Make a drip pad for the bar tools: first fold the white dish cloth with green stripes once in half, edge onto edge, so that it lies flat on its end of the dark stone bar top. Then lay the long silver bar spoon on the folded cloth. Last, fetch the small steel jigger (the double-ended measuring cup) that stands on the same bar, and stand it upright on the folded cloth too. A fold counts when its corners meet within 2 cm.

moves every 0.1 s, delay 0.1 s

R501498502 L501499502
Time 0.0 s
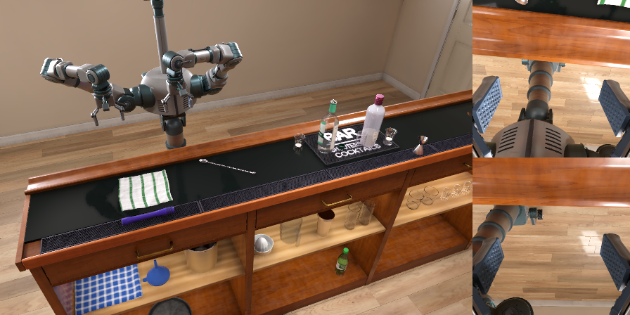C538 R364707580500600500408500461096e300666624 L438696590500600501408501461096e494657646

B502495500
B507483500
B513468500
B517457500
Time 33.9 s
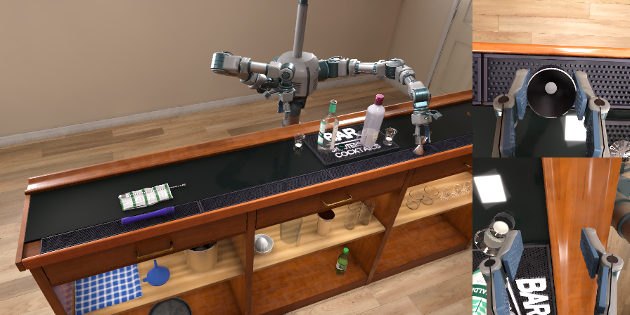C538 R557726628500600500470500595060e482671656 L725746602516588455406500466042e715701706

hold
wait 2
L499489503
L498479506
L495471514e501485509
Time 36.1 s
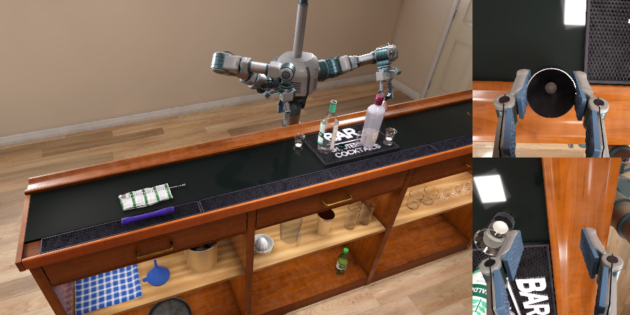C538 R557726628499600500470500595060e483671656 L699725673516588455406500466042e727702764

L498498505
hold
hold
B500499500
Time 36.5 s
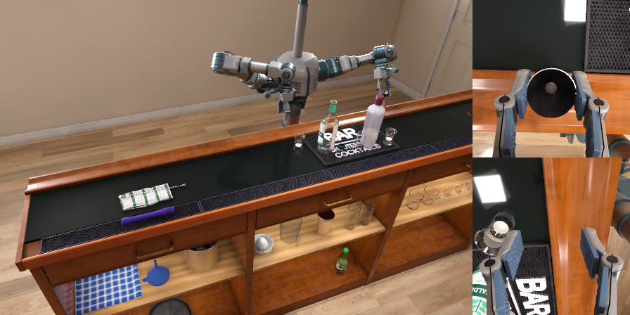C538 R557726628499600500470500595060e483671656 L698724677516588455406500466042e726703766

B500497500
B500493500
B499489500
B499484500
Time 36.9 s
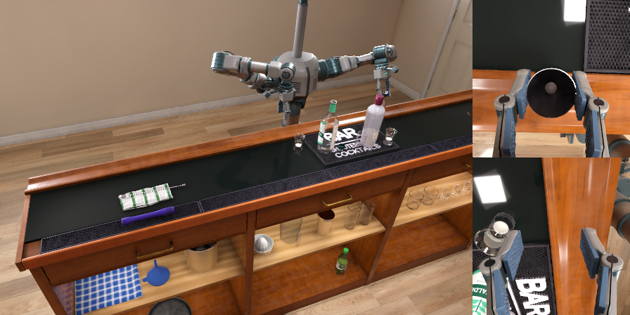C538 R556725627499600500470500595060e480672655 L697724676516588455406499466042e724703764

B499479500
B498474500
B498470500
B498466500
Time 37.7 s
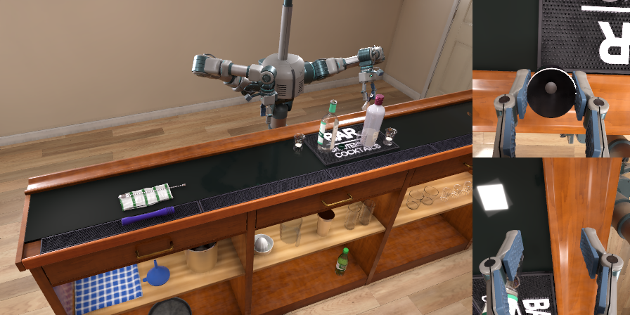C538 R533726619499600500470500595060e457672647 L673724668516588455406500466042e702703756

B496446500
B496443500
B497440500
B496437500
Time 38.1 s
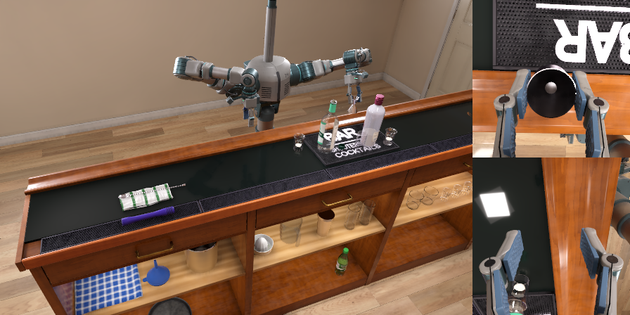C538 R508726611499600500470500595060e429672638 L648724659516588455406500466042e674703746

B496435499
B495433499
B495430500
B495429500
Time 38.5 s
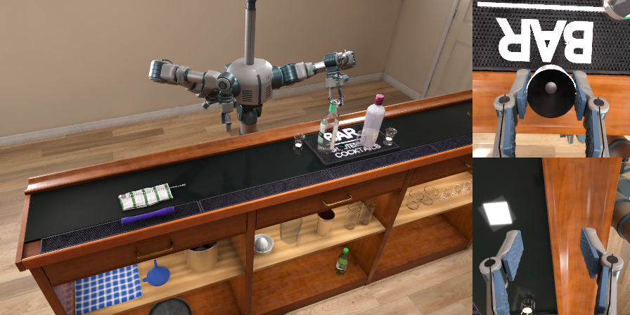C538 R481726601499600500471500596060e402672628 L621724650516588455406500466042e647703736

B496427500
B496427500
B495425500
B495425499
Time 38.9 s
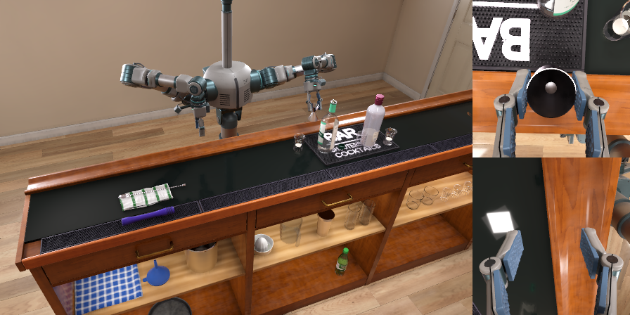C538 R455726592499600500470500596060e380672620 L595724640516588455406500466042e624703729

B495424499
B495424500
B495424500
B495426500
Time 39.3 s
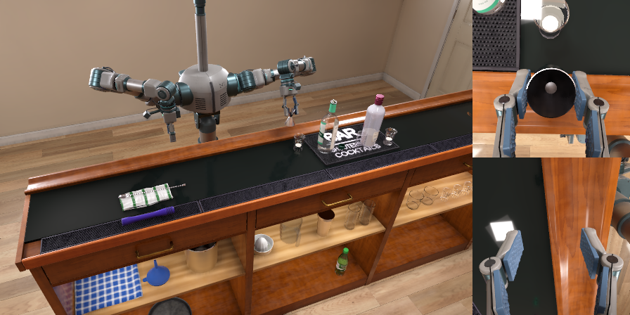C538 R420726580499600500471500596060e341672607 L560724628516588455406500467042e586703715

B495426499
B495427499
B496429500
B496431500
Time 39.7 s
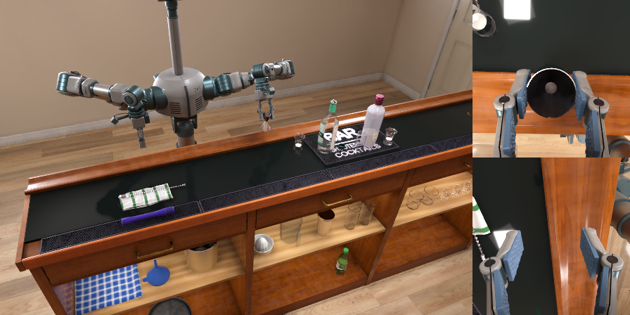C538 R389726569499600500471500596060e311671597 L530724617516588455406500467042e556703705

B496433500
B495435500
B496438500
B496440499
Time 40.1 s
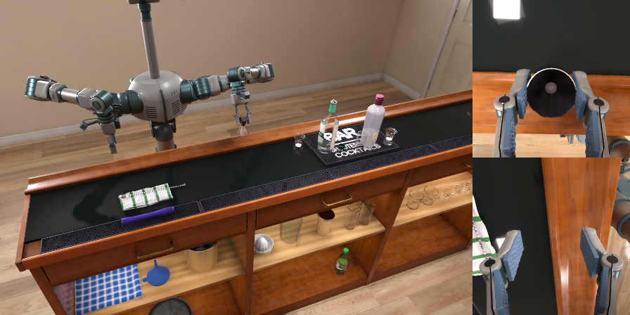C538 R365726561500600500471500596060e291671590 L506724609516588455406500467042e535703698

B496444499
B496447500
B497450500
B497454500
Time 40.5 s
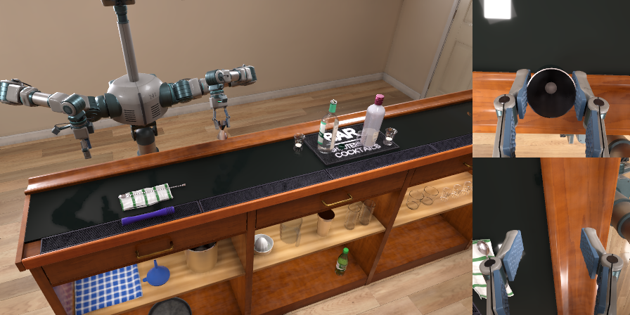C538 R338726552500600500471500596060e262671580 L479724600516588455406500467042e507703688

B497458500
B498462500
B498466500
B498471500
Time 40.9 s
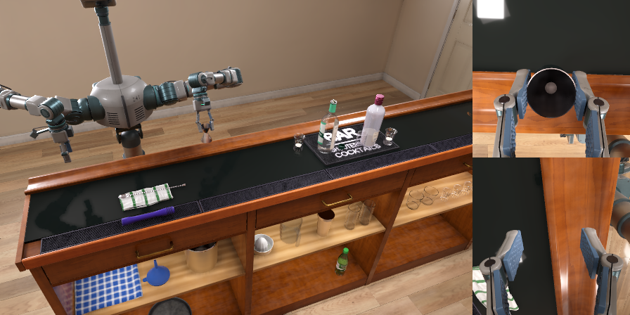C538 R322726546500600500471500596060e247671574 L462724594516588455406500467042e491704682

B498475500
B499480500
B499484500
B499489499
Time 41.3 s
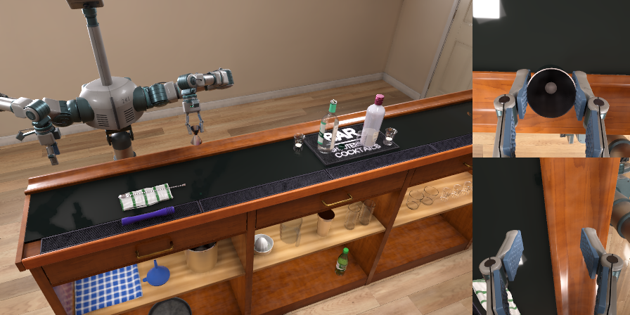C538 R313726543500600500471500596060e240671572 L454724591516588455406500467042e484704680

B500494499
hold
hold
hold
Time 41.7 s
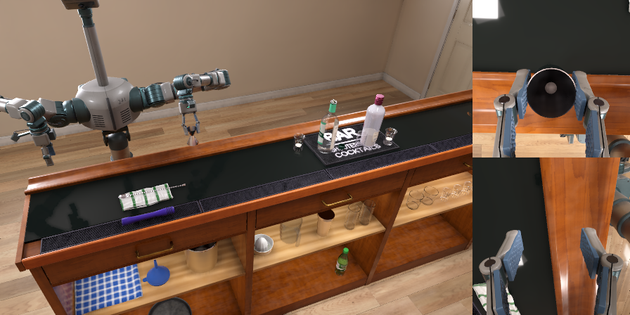C538 R310726542500600500471500596060e237671571 L450724590516588455406500467042e481704679

hold
hold
hold
hold
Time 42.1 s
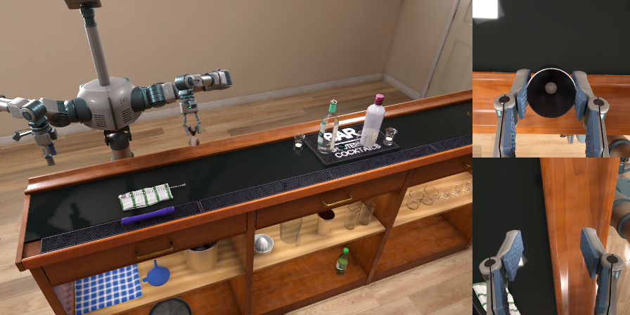C538 R311726542499600500471500596060e236671571 L452724590515588455406500467042e481703678

hold
hold
hold
L494500492
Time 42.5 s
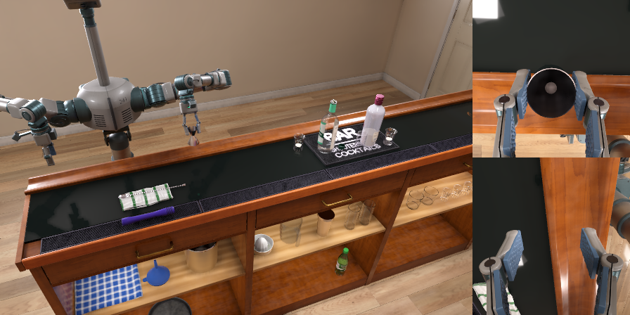C538 R310726542499600500471500596060e236671571 L451724590515588455406500467042e481703678

L488501482
L480502470
L474504461
L472504455
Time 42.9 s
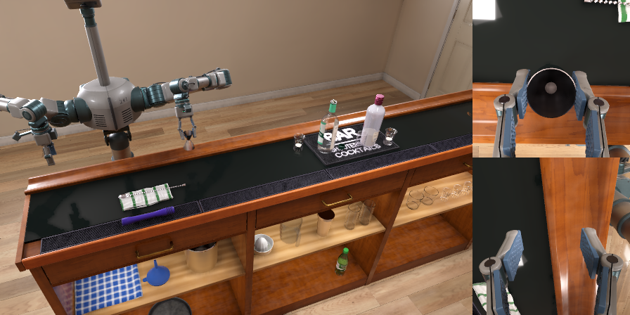C538 R311726542499600500471500596060e236671571 L444726578516588456406500467042e481696664

L471504454e490477448
L470504454e486479448
L470505454e483483448
L471505454e480488448
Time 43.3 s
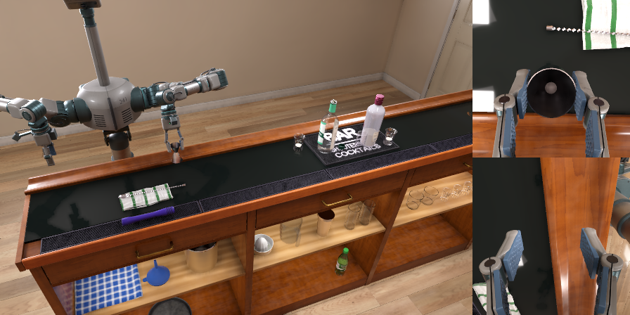C538 R310726542499600500471500596060e236671571 L432728557516588456406501467042e475687642

L471504454e478491450
L472504454e476494452
L472504454e473497453
L472504454e471500455
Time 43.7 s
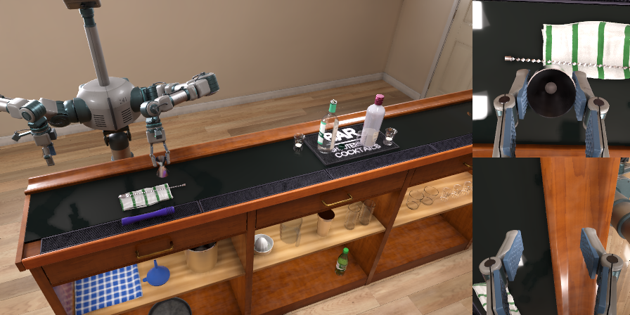C538 R310726542499600500471500596060e236671571 L420731537516588456406501467042e464683621

L472506456e470503458
L476512462e473507464
L482519470e479511472
L490522482
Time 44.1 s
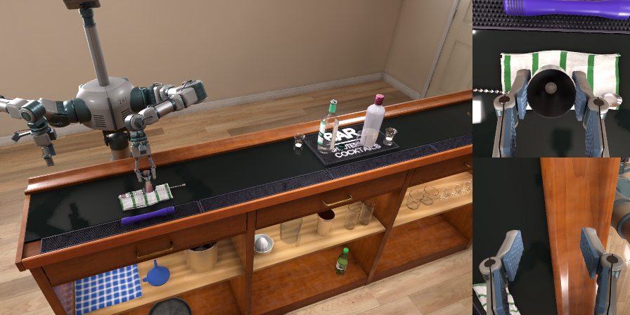C538 R310726542500600500471500596060e236671571 L409737520516588456406501467042e452686605

L496521492
L500517498
L501513501
L501506502
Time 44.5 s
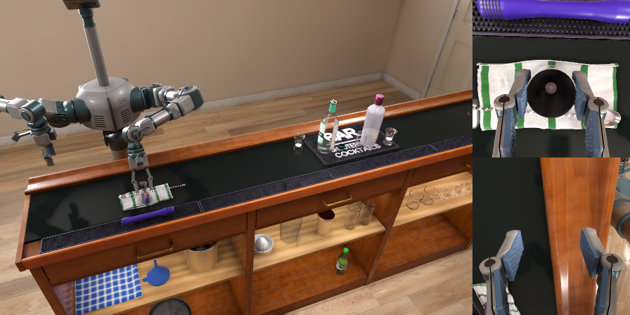C538 R310726542500600500471500596060e236671571 L408745517516588455406500467042e451690602

hold
hold
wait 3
L502500502
hold
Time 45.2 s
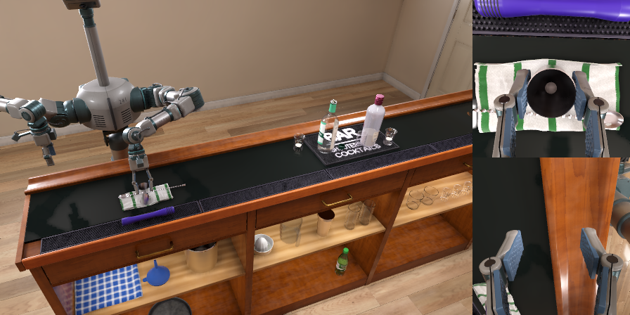C538 R310726542500600500471500596060e236671571 L408746517516588455406500467042e451690602

hold
hold
L501500501500500500510
L501500501500500500506
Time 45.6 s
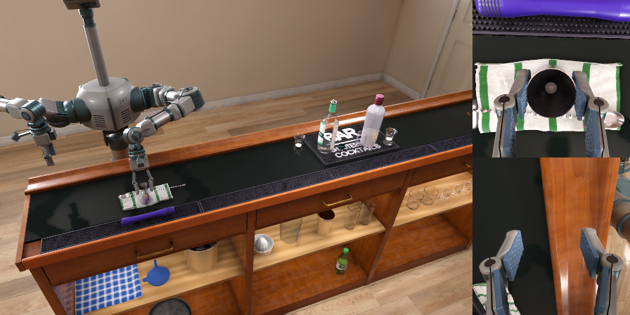C538 R310726542500600500471500596060e236671571 L408746517516588455406500467045e451690602

hold
hold
L500498502500500500524
hold
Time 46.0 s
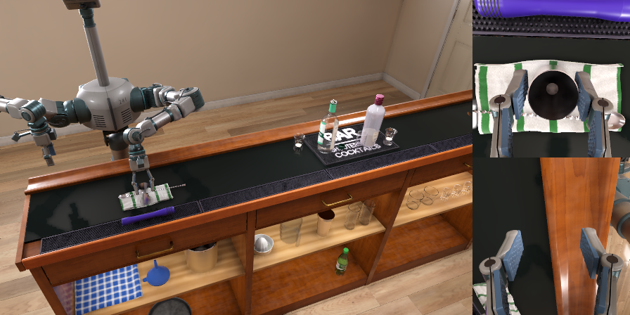C538 R310726542500600500471500596060e236671571 L408746517516588455406500467048e451690602

L501498502
hold
hold
hold
L500494504
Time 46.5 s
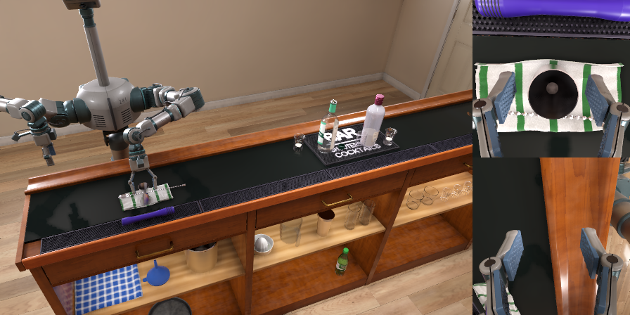C538 R310726542500600500471500596060e236671571 L408746517516588455406500467072e451690602

L498487508
L497479514
L497473520e503485511
L498473529e507483517
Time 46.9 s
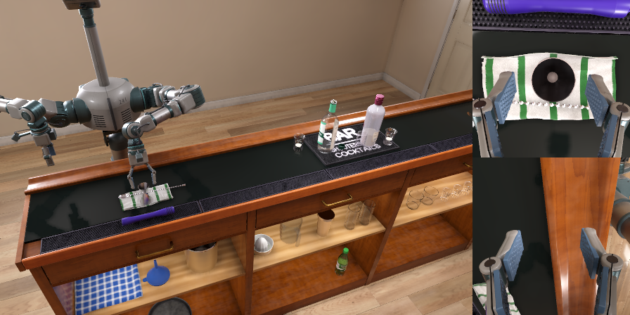C538 R310726542500600500471500596060e236671571 L407738522516588455406500467072e452686606

L500476539e513486522
L503479546e516488526
L504480547501500501500e516489528
L503484541
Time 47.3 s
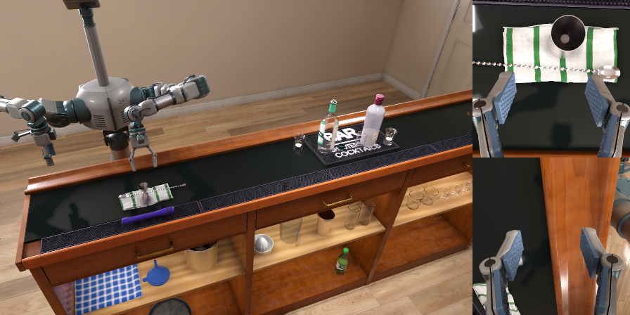C538 R310726542500600500471500596060e236671571 L407730537516588454406500467072e457681614

L502488531
L501493519
L500496509
hold
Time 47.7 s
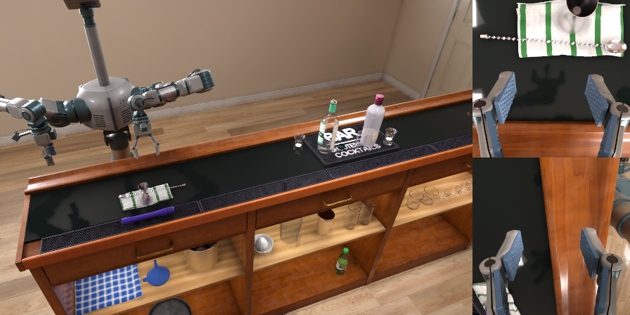C538 R310726542500600500471500596060e236671571 L408726549515588455406500467072e462679622

hold
L501499501
hold
hold
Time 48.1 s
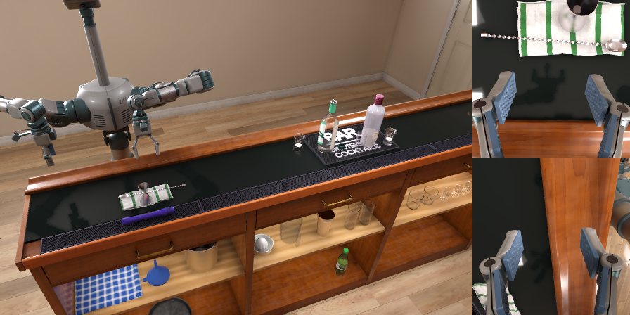C538 R310726542500600500471500596060e236671571 L408726548515588455406500467072e462678622

hold
hold
hold
hold
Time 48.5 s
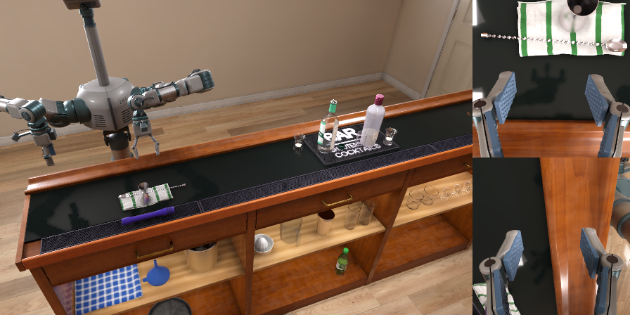C538 R310726542500600500471500596060e236671571 L408726548515588455406500467072e462678622

hold
hold
hold
hold
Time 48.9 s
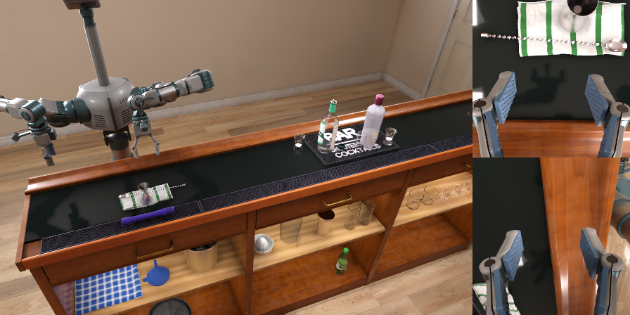C538 R310726542500600500471500596060e236671571 L408726548515588455406500467072e462678622

done
